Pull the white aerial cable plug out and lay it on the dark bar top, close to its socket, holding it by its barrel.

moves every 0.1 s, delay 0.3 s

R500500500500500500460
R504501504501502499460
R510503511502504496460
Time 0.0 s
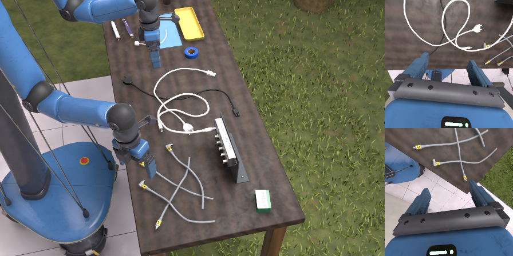C549 R456781454509600502586493449094e383742490 L463773569509599493509492401094e388742601

R518506520504507494500
R524508527506509492500
R529509532507511490460
R531509536508513489465
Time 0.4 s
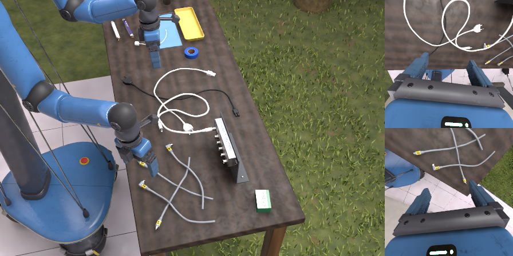C549 R459782457513599504583492445086e383742491 L463773569509599493509492401094e388742601

R531509537508513488500
R531508537508513488500
R531507537509513488500
R530508537510513488500
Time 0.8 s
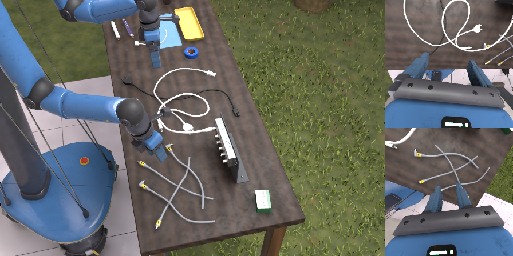C549 R472786471528595511570487430029e382743494 L463773569509599493509492401094e388742601

R529509537510513488500
R529509537510513489500
R528510537510513489500
R527511536510513489500
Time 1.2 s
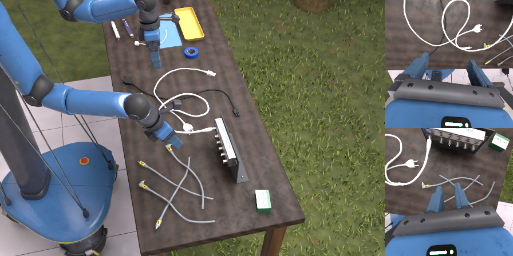C549 R485790488546587516553488416029e380743498 L463773569509599493509492401094e388742601

R524511533509512490500
R521510529508510491500
R516509522506508493500
R511507515504505495500
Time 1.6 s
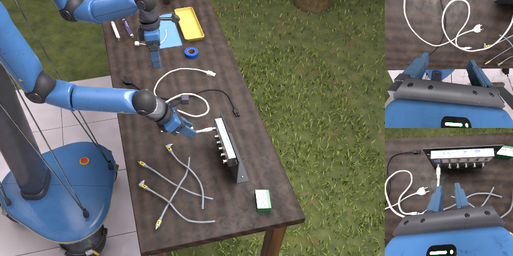C549 R497795504562576518534494406029e381744502 L463773569509599493509492401094e388742601

R506504508503503496500
hold
R499500501500500500500
hold
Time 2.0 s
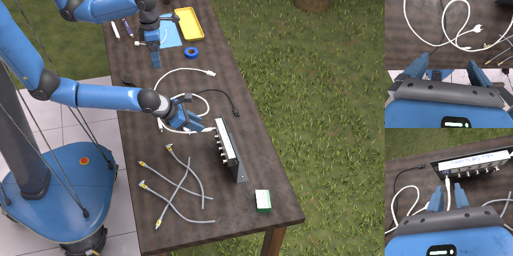C549 R503798512571569517524500403029e383743504 L463773569509599493509492401094e388742601

hold
R504503501
R509508503
R513511504
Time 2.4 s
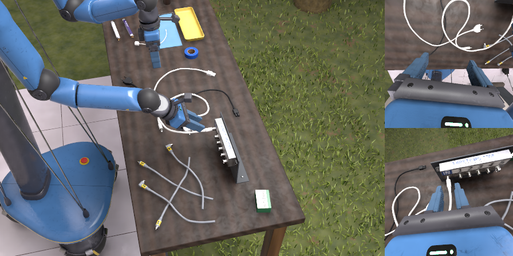C549 R503799513571568517523500403029e383743504 L463773569509599493509492401094e388742601

R515513504
R513511503
R510509503
R506506502
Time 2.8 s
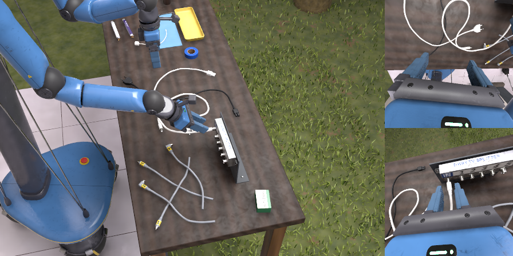C549 R507803514571568517523500403029e387742504 L463773569509599493509492401094e388742601

R504503501
hold
R501500500
hold
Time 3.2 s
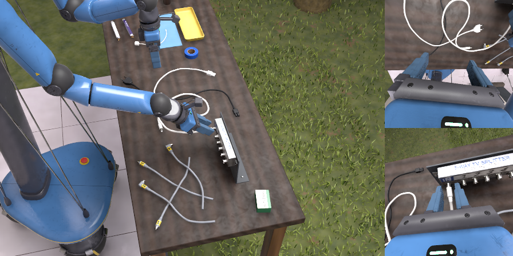C549 R511806515571568517523500403029e394739505 L463773569509599493509492401094e388742601

hold
R500500500500500500471
hold
hold
hold
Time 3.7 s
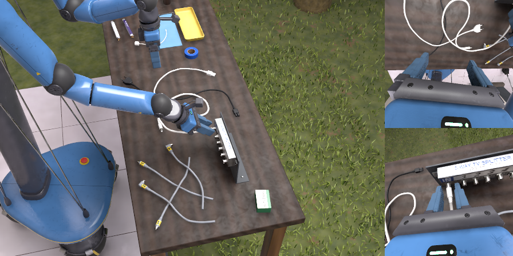C549 R512807515571568517523500403029e395738505 L463773569509599493509492401094e388742601

hold
hold
hold
R498499500
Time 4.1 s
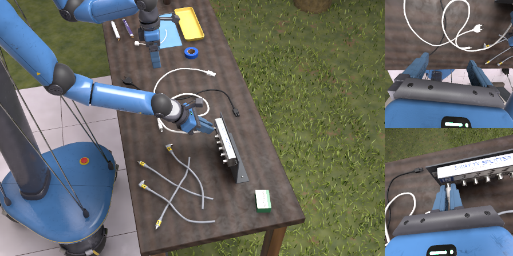C549 R512807515571568517523500403012e395738505 L463773569509599493509492401094e388742601

R495499499
R492499499
R488499498
R484499497
R482499497
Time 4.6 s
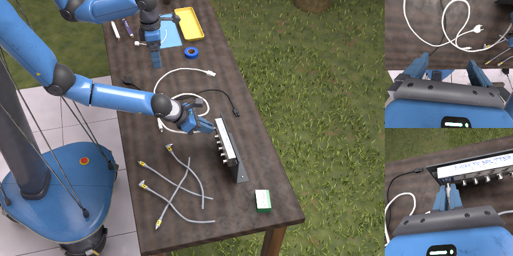C549 R512807515571568517523500403011e394739505 L464773569509599493509492401094e388742601

R484499497
R490499497
R495501499
R499502500
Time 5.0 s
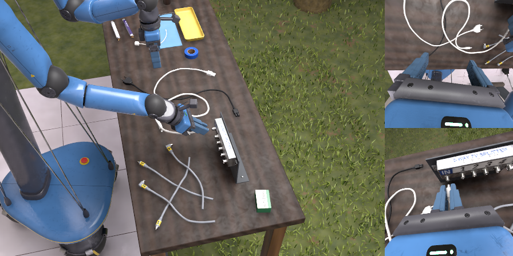C549 R506806514571568517523500403011e389741504 L463773569509599493509492401094e388741601

hold
hold
hold
hold
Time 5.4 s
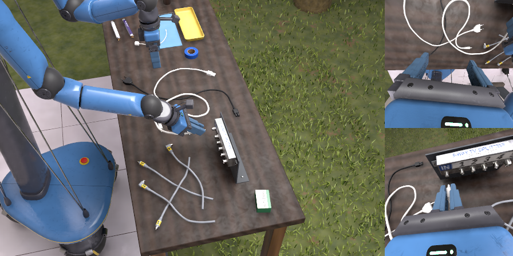C549 R504807514571568517523500403011e386742504 L463773569509599493509492401094e388742601

hold
R500499500
R500499500
hold
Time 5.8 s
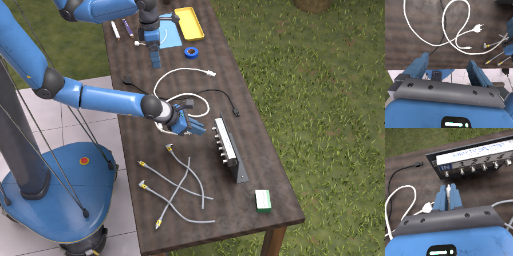C549 R504807514571568517523500403011e386742504 L463773569509599493509492401094e388742601

hold
R499501500 L499499500
R498507503500502500500
R498514506500504500500
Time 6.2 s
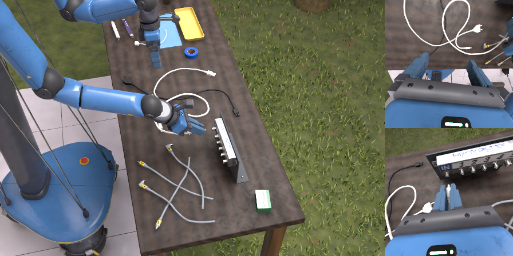C549 R504806514571568517523500403011e386742504 L463773569509599493509492401094e388742601

R498523507500506500500
R498530506500507500500
R499531503500507500500
R500527501500505500500
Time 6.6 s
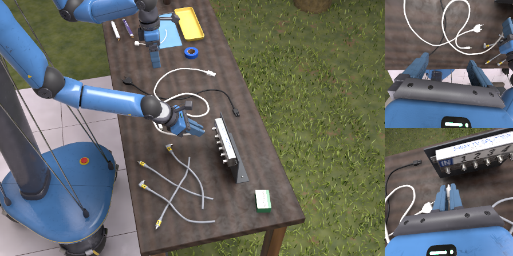C549 R503811515572568514519500402011e387742505 L463773569509599493509492401094e388742601

R500520499501503500500
R499514499501502500500
R499508499
R499504499
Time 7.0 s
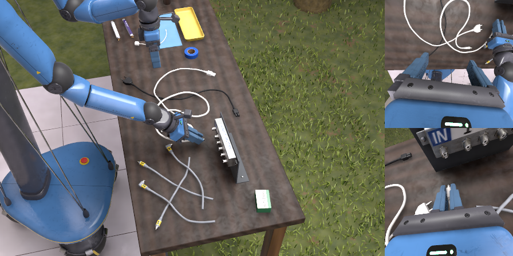C549 R503824516573568508511500401011e394739507 L463773569509599493509492401094e388742601

R500501499
hold
hold
hold
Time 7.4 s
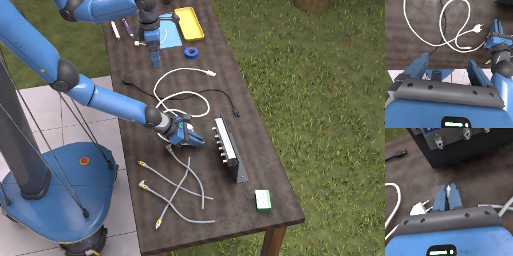C549 R503827516573568508509501400011e398737507 L463773569509599493509492401094e388742601

R500501500500501500526
hold
hold
hold
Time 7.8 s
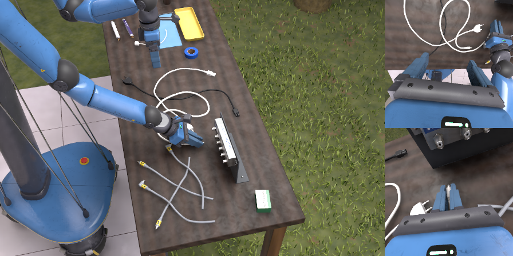C549 R503827516573568507509501400011e398737507 L463773569509599493509492401094e388742601

hold
hold
R500500499
R499493500500499500500
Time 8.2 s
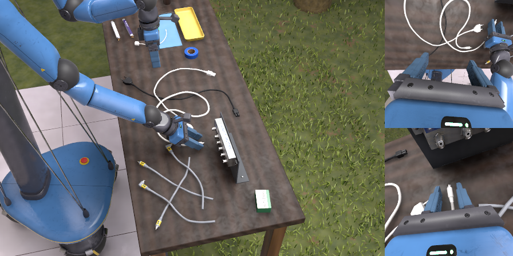C549 R503827516573568507509501400037e398737508 L463773570509599493509492401094e388742601

R498485501499498500500
R493474501499497500500
R488465502499495500500
R481460501499494500500
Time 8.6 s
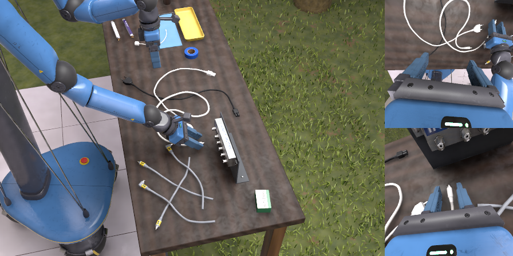C549 R503825516573568508510501400037e396738507 L463773569509599493509492401094e388742601

R477460500500494500500
R478468500500495500500
R484478500500496500500
R492489500
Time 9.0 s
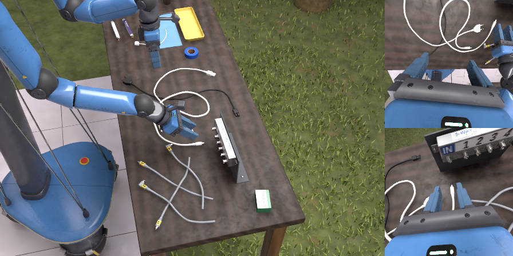C549 R496810516572568512517499401037e381744506 L463773569509599493509492401094e388742601

hold
hold
hold
hold
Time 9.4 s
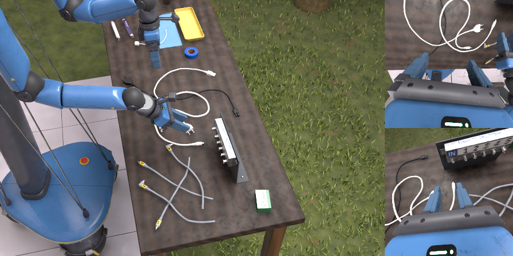C549 R490802516571569515521499402037e370746505 L463773569509599493509492401094e388742601

hold
hold
R501500500
hold
hold
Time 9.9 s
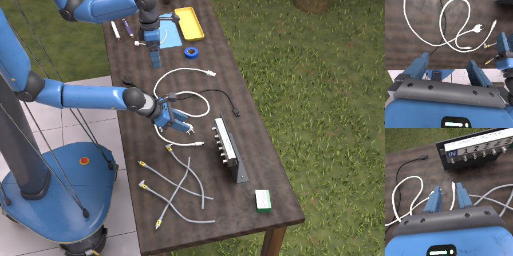C549 R490802516571569515521499402037e370746505 L463773569509599493509492401094e388742601

hold
hold
hold
hold
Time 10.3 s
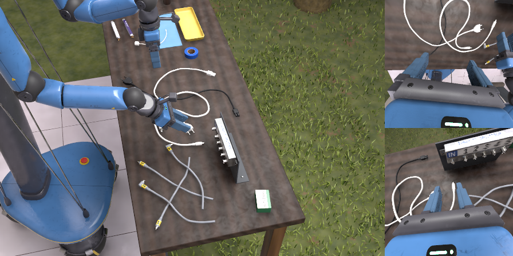C549 R491802516571569515521499402037e371746505 L463773569509599493509492401094e388742601

hold
hold
hold
hold
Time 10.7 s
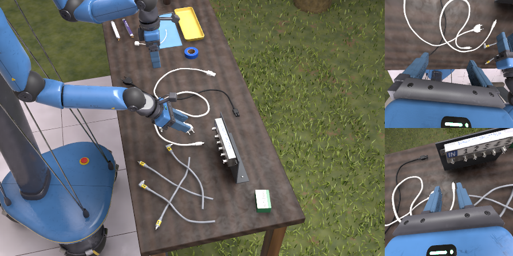C549 R491802516571569515521499402037e371746505 L463773569509599493509492401094e388742601

hold
hold
hold
hold
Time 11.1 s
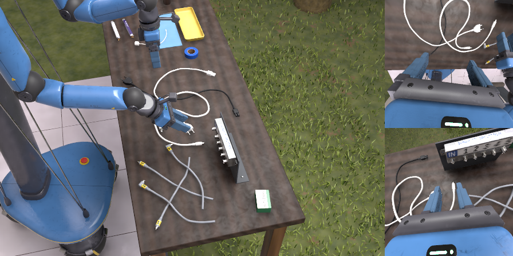C549 R491802516571569515521499402037e371746505 L463773569509599493509492401094e388742601

done
